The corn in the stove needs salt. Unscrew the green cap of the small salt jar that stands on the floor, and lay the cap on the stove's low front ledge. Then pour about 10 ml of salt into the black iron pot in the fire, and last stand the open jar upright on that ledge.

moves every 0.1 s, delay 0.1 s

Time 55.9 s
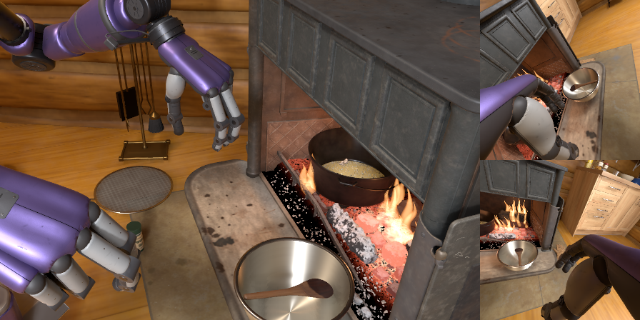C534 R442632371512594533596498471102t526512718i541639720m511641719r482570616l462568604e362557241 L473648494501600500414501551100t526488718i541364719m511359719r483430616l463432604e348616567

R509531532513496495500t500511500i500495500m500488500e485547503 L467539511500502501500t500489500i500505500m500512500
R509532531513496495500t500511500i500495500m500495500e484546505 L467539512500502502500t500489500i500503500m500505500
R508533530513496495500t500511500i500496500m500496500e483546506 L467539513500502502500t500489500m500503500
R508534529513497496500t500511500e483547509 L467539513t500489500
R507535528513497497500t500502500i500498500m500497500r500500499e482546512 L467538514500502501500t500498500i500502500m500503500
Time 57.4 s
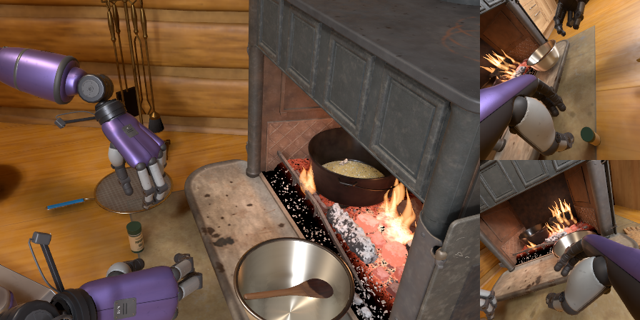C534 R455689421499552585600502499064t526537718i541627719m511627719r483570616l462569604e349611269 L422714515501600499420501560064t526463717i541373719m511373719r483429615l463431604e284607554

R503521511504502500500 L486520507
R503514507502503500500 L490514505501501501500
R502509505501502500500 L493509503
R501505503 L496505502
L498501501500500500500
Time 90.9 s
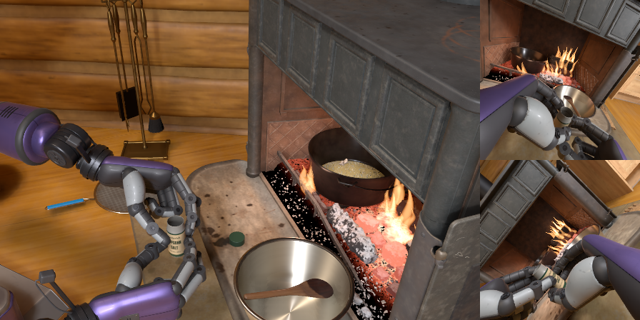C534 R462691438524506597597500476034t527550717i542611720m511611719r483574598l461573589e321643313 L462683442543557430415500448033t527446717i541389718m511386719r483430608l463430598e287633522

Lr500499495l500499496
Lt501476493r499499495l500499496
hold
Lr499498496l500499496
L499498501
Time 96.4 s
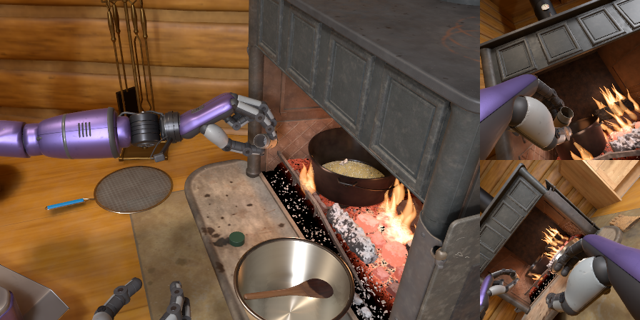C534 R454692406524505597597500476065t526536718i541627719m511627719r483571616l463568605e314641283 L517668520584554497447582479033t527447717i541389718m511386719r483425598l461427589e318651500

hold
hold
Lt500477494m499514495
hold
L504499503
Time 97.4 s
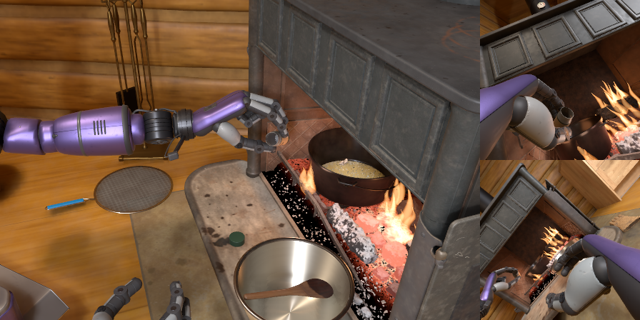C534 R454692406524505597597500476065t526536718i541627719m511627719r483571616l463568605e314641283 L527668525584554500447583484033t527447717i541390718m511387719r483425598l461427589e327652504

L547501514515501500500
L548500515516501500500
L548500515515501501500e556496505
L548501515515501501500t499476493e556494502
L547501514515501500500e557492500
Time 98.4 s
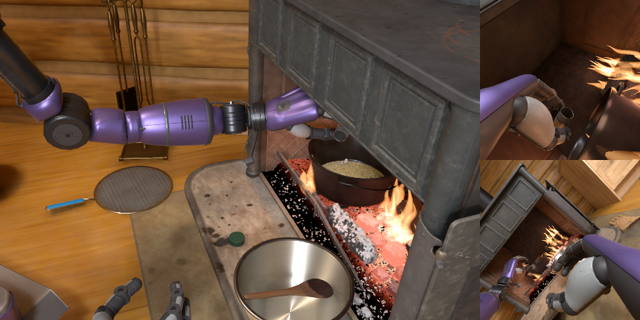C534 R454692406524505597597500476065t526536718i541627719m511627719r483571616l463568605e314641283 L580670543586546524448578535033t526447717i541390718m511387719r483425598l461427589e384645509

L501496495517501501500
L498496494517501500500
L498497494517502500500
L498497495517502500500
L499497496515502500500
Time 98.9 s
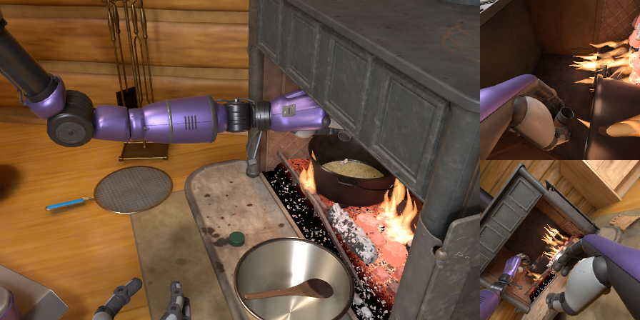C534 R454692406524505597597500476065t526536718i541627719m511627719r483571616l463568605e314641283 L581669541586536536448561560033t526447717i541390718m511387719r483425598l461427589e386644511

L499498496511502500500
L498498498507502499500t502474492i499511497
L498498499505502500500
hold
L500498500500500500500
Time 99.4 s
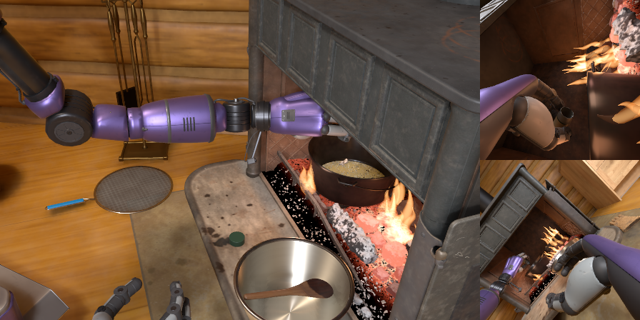C534 R454692406524505597597500476065t526536718i541627719m511627719r483571616l463568605e314641283 L581668540587529540450549572033t527447717i541390718m511387719r483425598l461427589e385644512

hold
hold
hold
hold
hold
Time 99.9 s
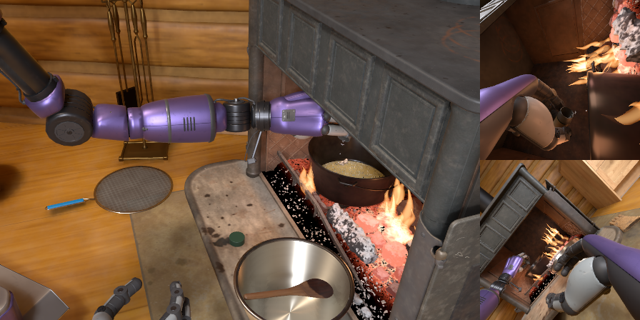C534 R454692406524505597597500476065t526536718i541627719m511627719r483571616l463568605e314641283 L581668540587530540450549571033t527447717i541390718m511387719r483425598l461427589e385644512

L499498499505501500500
L498498498509501500500e506500493
L498498498508501499500
L499499498505501499500
R499499500
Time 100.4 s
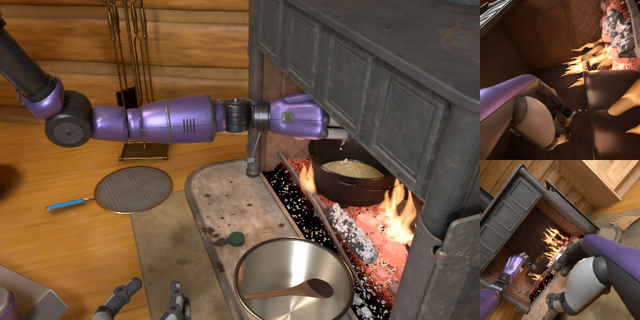C534 R454692406524505597597500476065t526536718i541627719m511627719r483571616l463568605e314641283 L580667539588525542452542577033t527447717i541390718m511387719r483425598l461427589e385644510

L500498500
hold
hold
hold
hold
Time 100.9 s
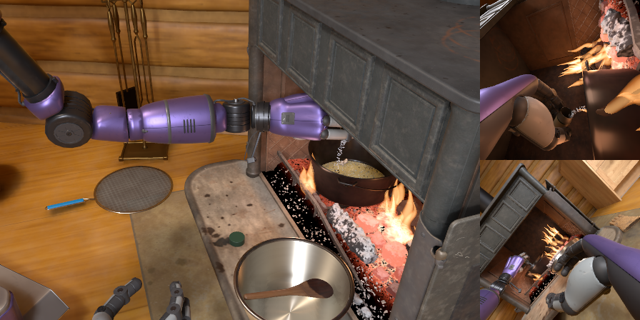C534 R454692406524505597597500476065t526536718i541627719m511627719r483571616l463568605e314641283 L581667539588524542452541577033t527447717i541390718m511387719r483425598l461427589e385644510

hold
hold
hold
hold
hold
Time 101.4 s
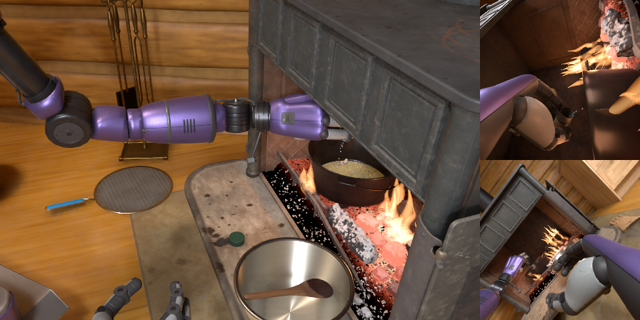C534 R454692406524505597597500476065t526536718i541627719m511627719r483571616l463568605e314641283 L581667539588524542452541577033t527447717i541390718m511387719r483425598l461427589e385644510

hold
hold
hold
hold
hold
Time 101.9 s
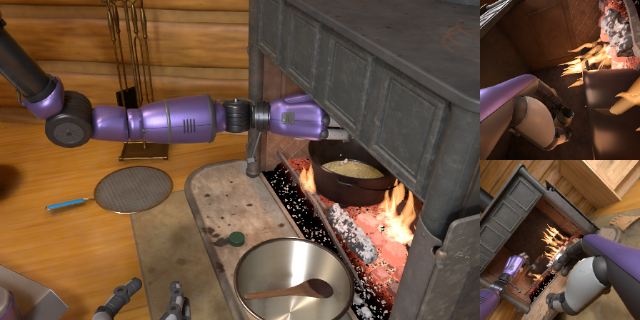C534 R454692406524505597597500476065t526536718i541627719m511627719r483571616l463568605e314641283 L581667539588524542452541577033t527447717i541390718m511387719r483425598l461427589e385644510

hold
hold
hold
hold
hold
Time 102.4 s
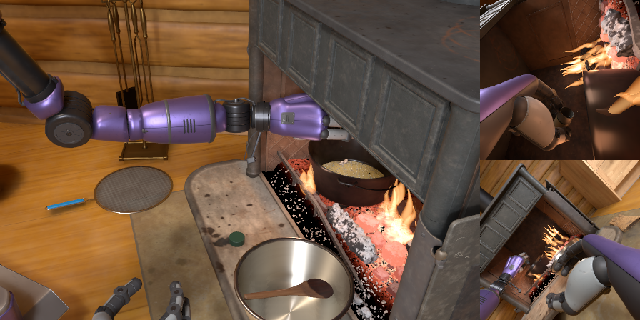C534 R454692406524505597597500476065t526536718i541627719m511627719r483571616l463568605e314641283 L581667539588524542452541577033t527447717i541390718m511387719r483425598l461427589e385644510

hold
hold
hold
hold
hold
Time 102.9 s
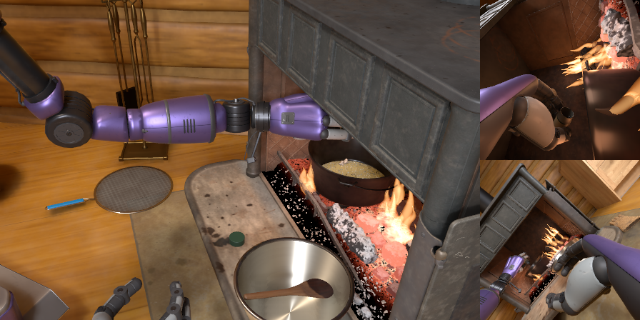C534 R454692406524505597597500476065t526536718i541627719m511627719r483571616l463568605e314641283 L581667539588524542452541577033t527447717i541390718m511387719r483425598l461427589e385644510

hold
L500499502496499500500
L500499503492499500500
L500499504487499500500
L501498506483498500500
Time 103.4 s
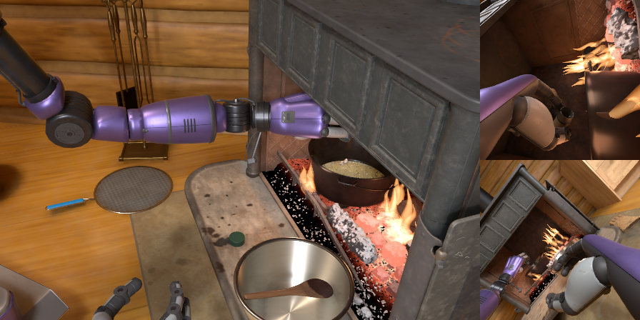C534 R454692406524505597597500476065t526536718i541627719m511627719r483571616l463568605e314641283 L581668540587528540451548573033t527447717i541390718m511387719r483425598l461427589e385644510

L501499506482498500500
L501500506482498500500
L500501507482497501500
L500500506483497500500
L497500505483498500500
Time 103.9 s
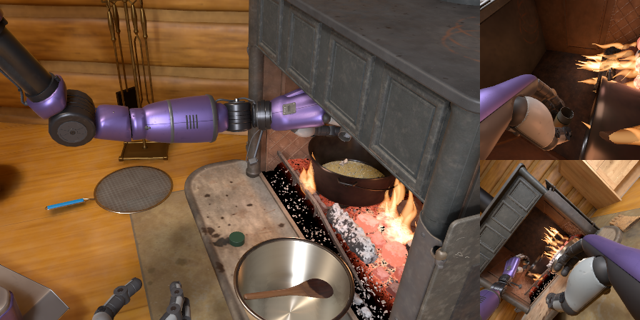C534 R454692406524505597597500476065t526536718i541627719m511627719r483571616l463568605e314641283 L581669543585542531448570550033t527447717i541390718m511387719r483425598l461427589e387643510

L492501502483498500500
L475499496484497500500
L457496488484497500500
L448494486485497499500
L448495485485498498500
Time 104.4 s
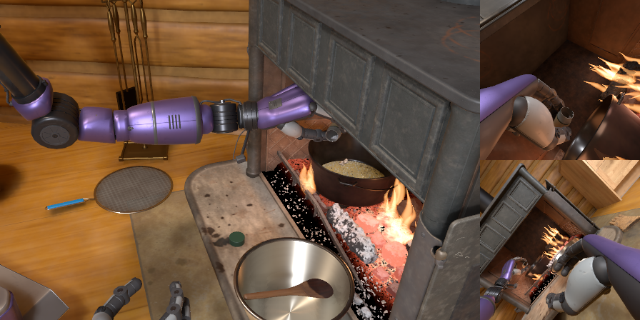C534 R454692406524505597597500476065t526536718i541627719m511627719r483571616l463568605e314641283 L568670539584551519445581521033t527447717i541390718m511387719r483425598l461427589e375647513

L449496485485499498500
L449496486485499499500
L450495485484499499500
L450496485484499499500
L453499487484499501500
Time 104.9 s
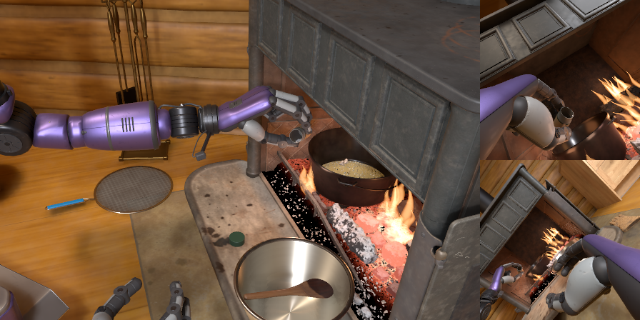C534 R454692406524504597597500476065t526536718i541627719m511627719r483571616l463568605e315641283 L540667530584555505446584493033t527447717i541390718m511387719r483425598l461427589e344651510

L458500489484500503500
L465502492484501504500
L469505495483501505500
L472508497483501506500
L474509498483500506500
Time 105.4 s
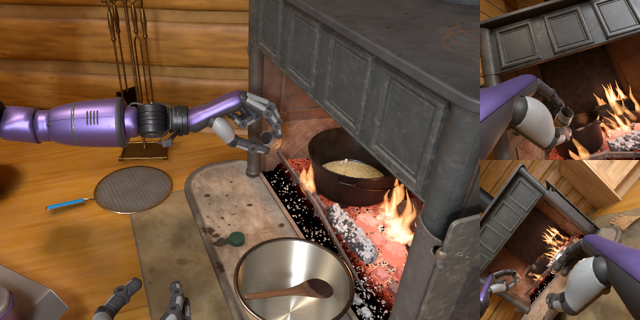C534 R454692406524505597597500476065t526536718i541627719m511627719r483571616l463568605e315641283 L519669524580559488441573465032t527447717i541390718m511387719r483425598l461427589e322648515

L475510498483499507500
L476513498484499507500e486485528
L477515499484499507500e488485526
L478518500484499507500
L479519500484498507500
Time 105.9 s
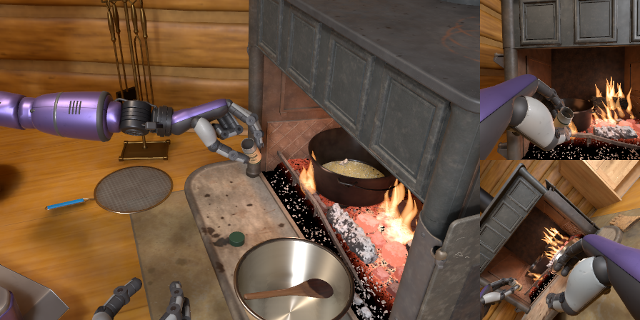C534 R454692406524505597597500476065t526536718i541627719m511627719r483571616l463568605e314641283 L505677522573562470435549443032t527447717i541390718m511387719r483425598l461427589e310640526

L480523500484498508500
L481527501484497508500
L482530501485497508500
L483537500485496509500
L486543501486496509500
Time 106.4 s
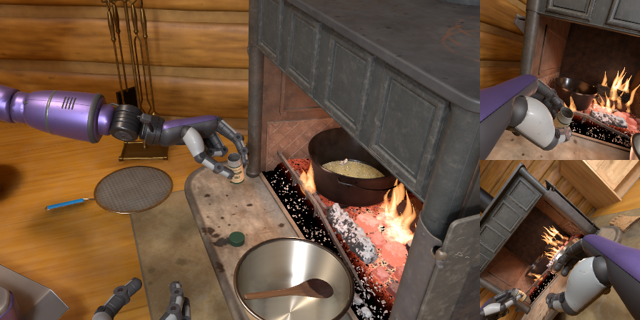C534 R454692406524505597597500476065t526536718i541627719m511627719r483571616l463568605e314641283 L495692521567559455434519427032t527447717i541390718m511387719r483425598l461427589e304635532

L489543501489496507500
L493538501492497505500
L496533500497499504500
L498527501
L499521500501499502500
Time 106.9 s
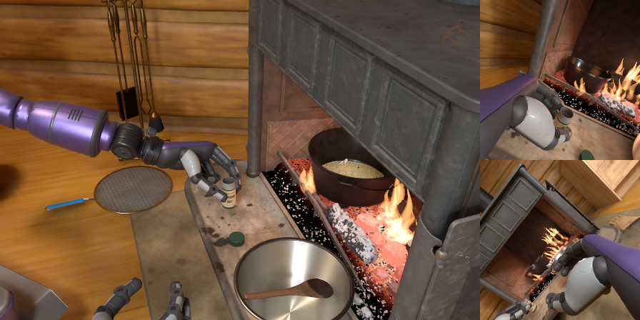C534 R454692406524505597597500476065t526536718i541627719m511627719r483571616l463568605e314641283 L490714521564556448437500423032t527447717i541390718m511387719r483425598l461427589e306636532

L499516500
L500511500
L500506500
L499503500
hold
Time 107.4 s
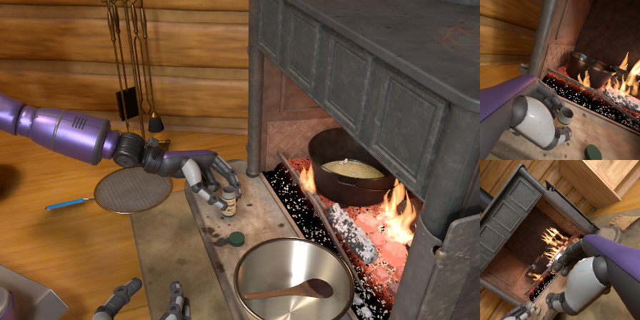C534 R454692406524505597597500476065t526536718i541627719m511627719r483571616l463568605e314641283 L490721521564557448437500422032t527447717i541390718m511387719r483425598l461427589e308638529

L500499500500500500500
hold
hold
Lt501480494i499508498m500511496
Lt500493498i500503499m500504499
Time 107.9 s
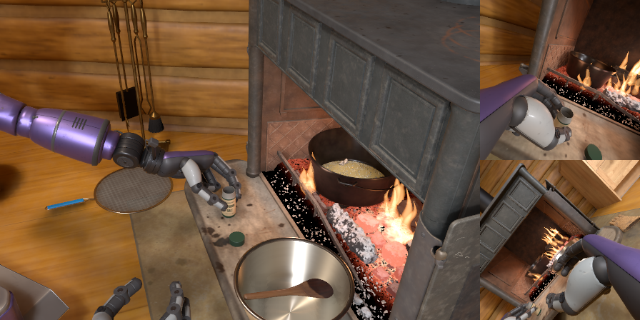C534 R454692406524505597597500476065t526536718i541627719m511627719r483571616l463568605e314641283 L490721521564557448437500422033t527447717i541390718m511387719r483425598l461427589e308638529

Lt500501500i500499500m500499500
Lt500502500i500498500m500498500
Lt500502500i500497500m500497500
Lt500503500i500496500m500496500
Lt500513500i500487501m500489500r500503507l501503506
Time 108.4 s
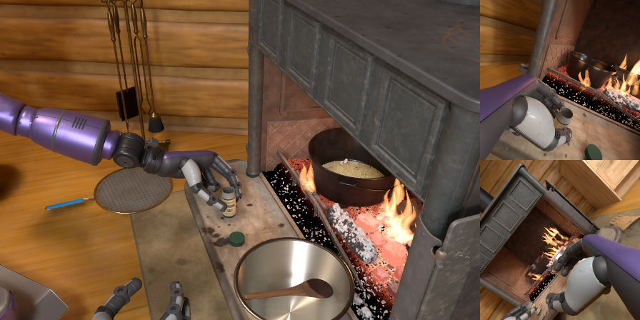C534 R454692406524505597597500476065t526536718i541627719m511627719r483571616l463568605e314641283 L490721521564557449437500422039t527450717i542387718m511384719r483425598l461427589e308638529

Li500488501r500502506l501502505
Li500491501r500503512l501503510
Lt499503500r500502508l501501506
Lr499499506l500500505
Lr500500504l501500503
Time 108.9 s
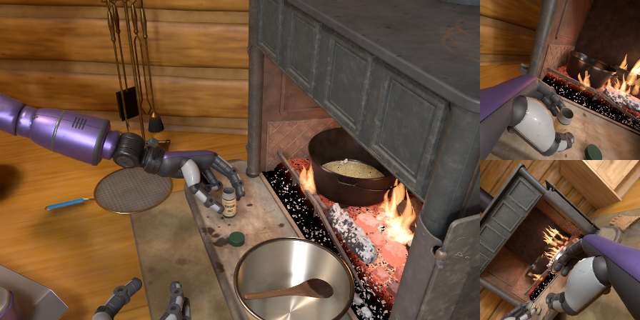C534 R454692406524505597597500476065t526536718i541627719m511627719r483571616l463568605e314641283 L490721521564557448437500422064t526463717i542374720m511373719r483429611l462430599e308638529

L499498501l501500503
L495495504
L491490508r500501502l501501502
L486483511
L483477514t500504500i500495500m500495500
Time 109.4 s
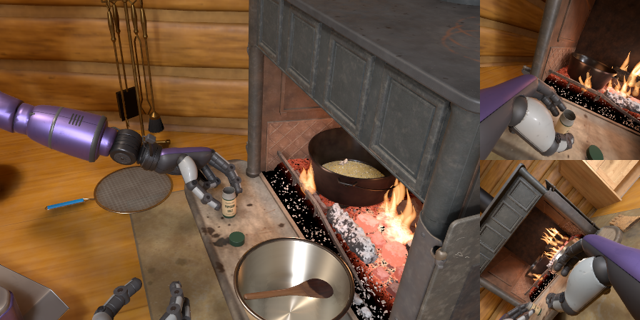C534 R454692406524505597597500476065t526536718i541627719m511627719r483571616l463568605e314641283 L488718523564558449437500422064t526464717i542374720m511373719r483429615l463431603e306637530

L481468517t500510500i500489500m500489500e483479525
L480461517e481474529
L482456514e483472529
L486456512e486473527
L491465507
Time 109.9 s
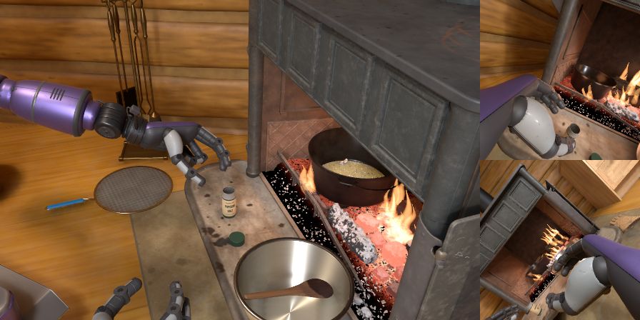C534 R454692406524505597597500476065t526536718i541627719m511627719r483571616l463568605e315641283 L477699531564558450438500421085t526473717i542363720m511362719r483430616l463431604e293625541

L495477504
L499488502
hold
R500499500
L499500500
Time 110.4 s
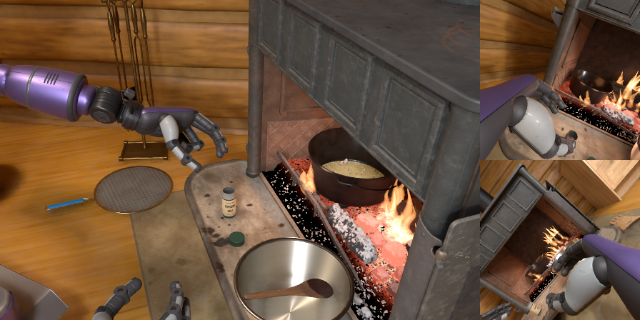C534 R454692406524505597597500476065t526536718i541627719m511627719r483571616l463568605e314641283 L475690533563558449437500422085t526473717i542363720m511362719r483430616l463431604e289618547

hold
hold
hold
hold
hold
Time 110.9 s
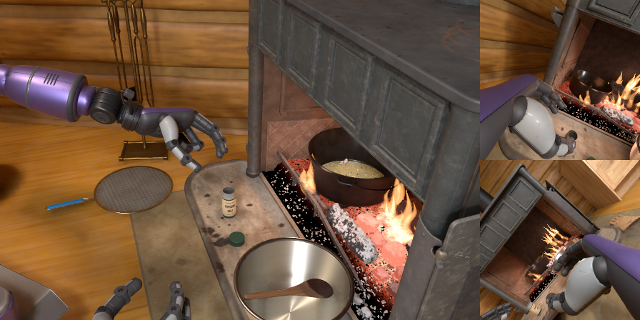C534 R454692406524505597597500476065t526536718i541627719m511627719r483571616l463568605e315641283 L475690533564557448437500422085t526473717i542363720m511362719r483430616l463431604e289618547

hold
hold
hold
hold
hold
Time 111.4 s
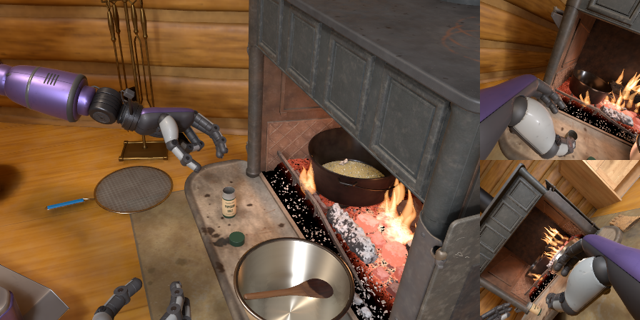C534 R454692406524505597597500476065t526536718i541627719m511627719r483571616l463568605e314641283 L475690533564557448437500422085t526473717i542363720m511362719r483430616l463431604e289618547

hold
hold
hold
hold
hold
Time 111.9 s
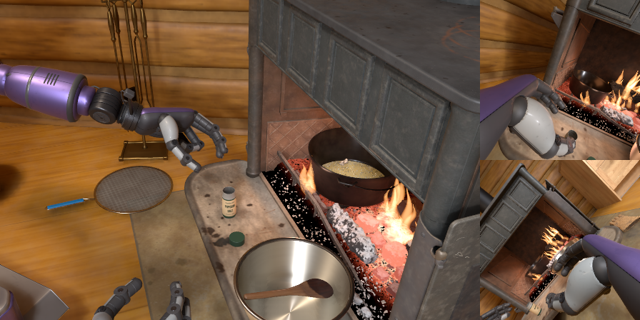C534 R454692406524505597597500476065t526536718i541627719m511627719r483571616l463568605e314641283 L475690533564557448437500422085t526473717i542363720m511362719r483430616l463431604e289618547

done
